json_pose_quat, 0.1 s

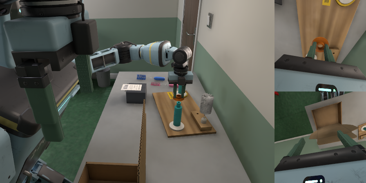R 353 -249 433, 0 0 -100, 0 100 0, 110. L 593 380 103, 0 0 -100, 100 6 0, 26. Base. Camera 470 -476 576, -9 88 -47, 100 9 -2
{"right": {"position": [0.353, -0.249, 0.433], "rotation": [0.001, 0.000, 1.000, 0.001], "gripper": 0.110}, "left": {"position": [0.593, 0.380, 0.103], "rotation": [0.001, 0.685, 0.729, 0.000], "gripper": 0.026}, "base": [0.000, 0.000, 0.000]}

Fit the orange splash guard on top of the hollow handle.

{"left": {"position": [0.589, 0.344, 0.141], "rotation": [-0.001, 0.711, 0.703, -0.003], "gripper": 0.000}}
